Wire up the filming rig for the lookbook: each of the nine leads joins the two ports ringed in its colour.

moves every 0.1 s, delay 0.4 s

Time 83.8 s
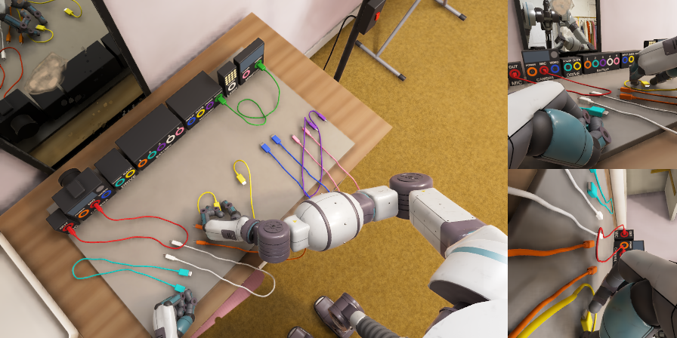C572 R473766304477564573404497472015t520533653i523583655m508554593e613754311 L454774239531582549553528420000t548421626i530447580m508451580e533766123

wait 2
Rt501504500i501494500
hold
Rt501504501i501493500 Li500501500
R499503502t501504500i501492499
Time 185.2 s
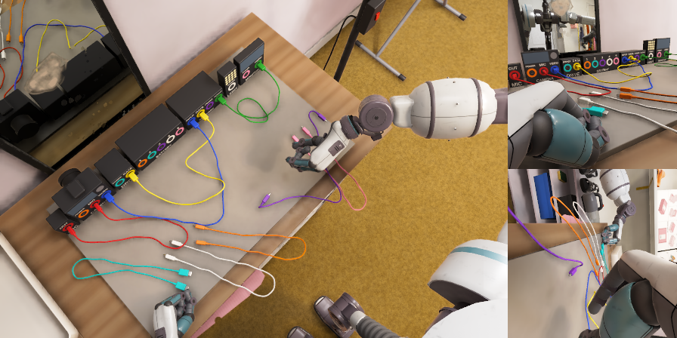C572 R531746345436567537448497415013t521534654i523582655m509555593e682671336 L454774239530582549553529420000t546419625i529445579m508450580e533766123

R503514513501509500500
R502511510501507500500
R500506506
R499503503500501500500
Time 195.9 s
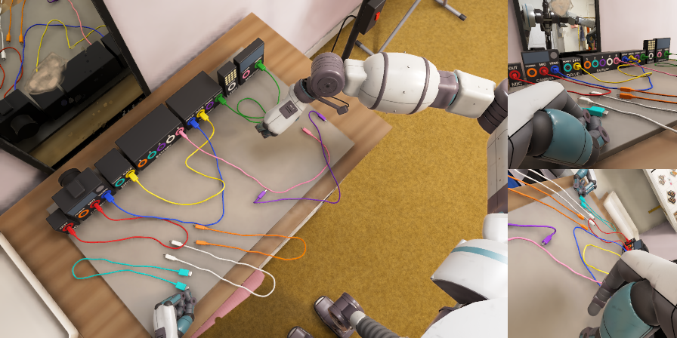C572 R519745362470591529426497432008t521537653i523579655m508554593e661688346 L454774239530582549553529420000t546419626i529445579m508450580e533766123

R525516503510501508500
R516510503506501505500
R507505502503500502500
Lt497501501
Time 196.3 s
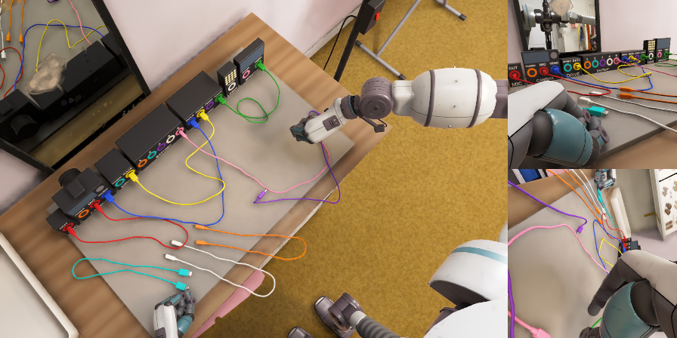C572 R539752364455575548425497434008t521537653i523579655m508554593e684669336 L454774239530582549553529420000t546419626i529445579m508450580e533766123

R498501500500500500500
hold
hold
hold
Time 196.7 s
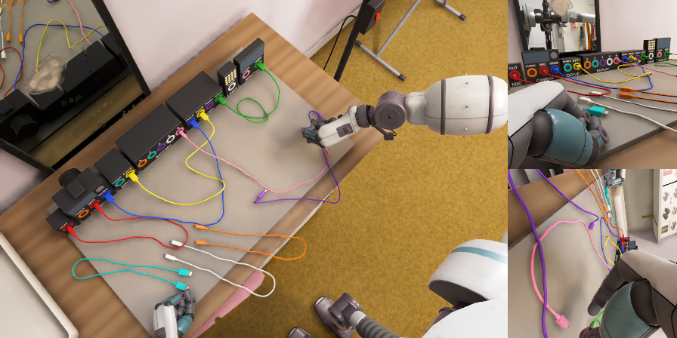C572 R544755365452570553425497434008t521537653i523579655m508554593e686664334 L454774239530582549553528420000t546420625i529445579m508450580e533766123

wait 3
Li499500500
Re501506498
hold
hold
Re501505498
R498500501
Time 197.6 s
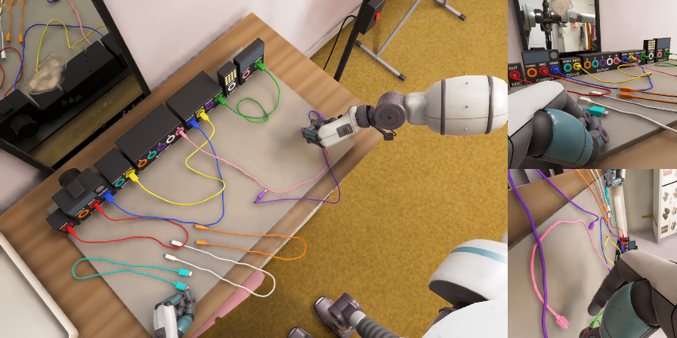C572 R544755365451570552425497434008t521537653i523579655m508554593e686665334 L454774239530582549553528420000t546420625i528444579m508450580e533766123

Re503506497
hold
Re504508496
Li501500500
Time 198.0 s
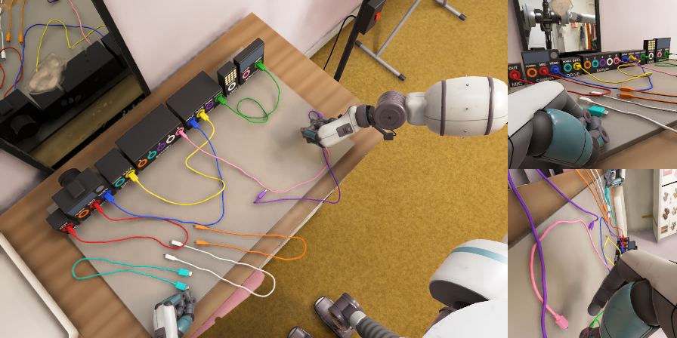C572 R544755365452570552425497434008t521537653i523579655m508554593e687667333 L454774239530582549553529420000t546420625i528444579m508450580e533766123

Re503512495 Lm500500503
Re504513494
Re505517492
Re505520491
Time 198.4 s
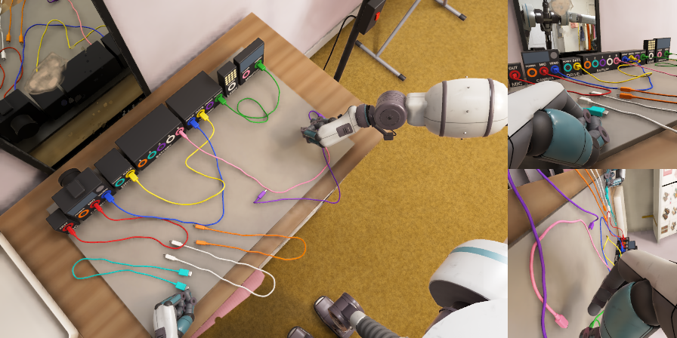C572 R544755365452570552424497435008t521537653i523579655m508554593e688670332 L454774239530582549553528420000t546419625i528444579m508450580e533766123

Re505524489
Re504526488
Re504530486
Re503534484
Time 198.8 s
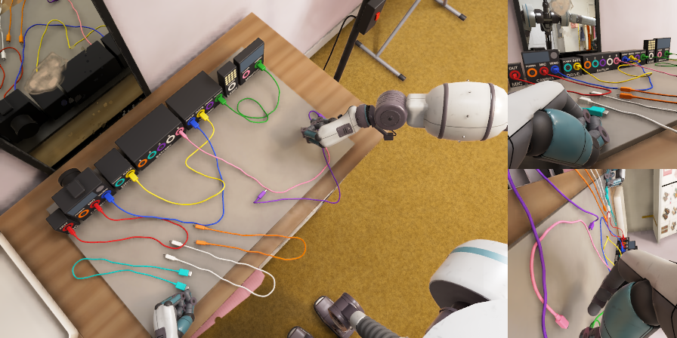C572 R544755365452570552425497434008t521537653i523579655m508554593e690677328 L454774239529582549553529420000t546419625i529444579m508450580e533766123

Re502536482
Re500536482
Re498537481
Re496537481
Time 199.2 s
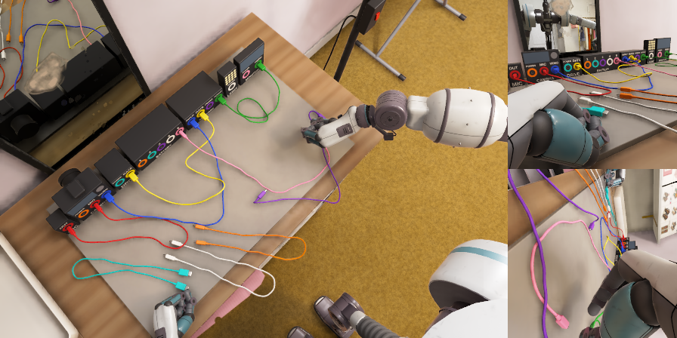C572 R544755365452570552425497434008t521537653i523579655m508554593e692690322 L454774239529582549553529420000t546419625i529444579m508450580e533766123

Re494537480
Re492538480
Re490537480
Re487536480
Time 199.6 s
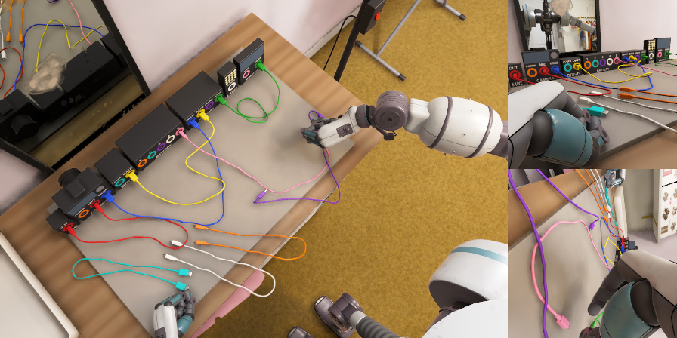C572 R544755365451570552425497434008t521537653i523579655m508554593e691706314 L454774239529582549553529420000t546419625i529444579m508450580e533766123

Re485535480
Re483535480
Re482534480
Re484526485
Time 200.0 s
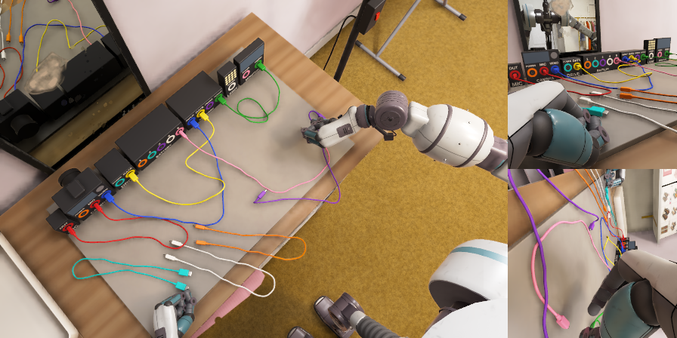C572 R544755365451570552425497434008t521537653i523579655m508554593e687722305 L454774239529582549553529420000t546419625i529444579m508450580e533766123

hold
hold
R499502500 Lm499501502
R499504500501498500500t500499500i500501500
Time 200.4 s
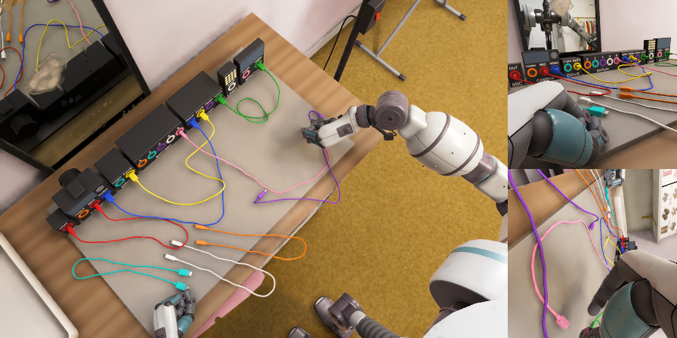C572 R544755365451570552425497434008t521537653i523579655m508554593e679735297 L454774239529582549553529420000t546419625i529444579m508450580e533766123

R500506501501495501500 Lt496500501
R501509501502492502500
R502512501503490503500
R502513500502491503500
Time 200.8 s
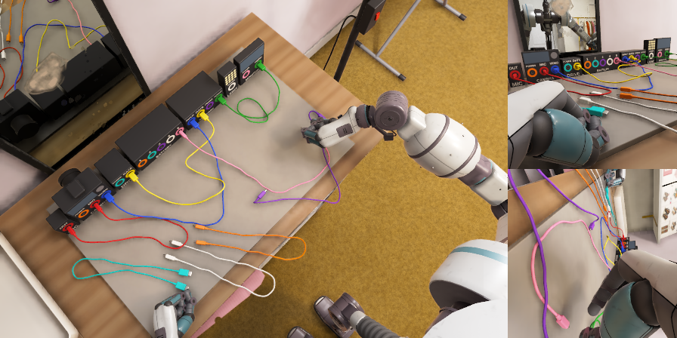C572 R544755365451569552425497433009t521537653i523579655m508554593e679736297 L454774239529582549553528420000t546419625i529444579m507450580e533766123

R501513501501494502500
R500513501501497500500 Lm500501502
R499513500
R498512500
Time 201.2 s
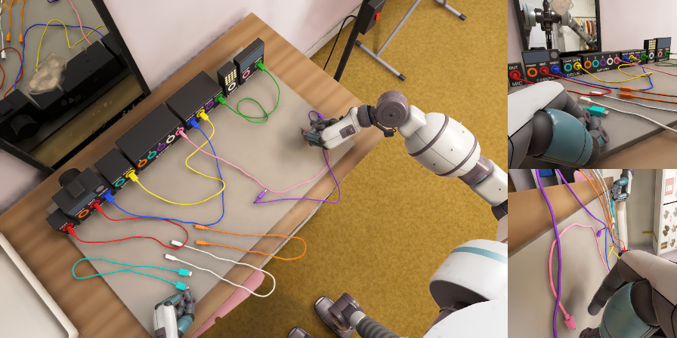C572 R545759365441565548435497424010t521536653i523579655m508554593e679737296 L454774239530582549553528420000t546419625i529444579m507450580e533766123

R498511500
R499506501 Lt497501501
hold
hold
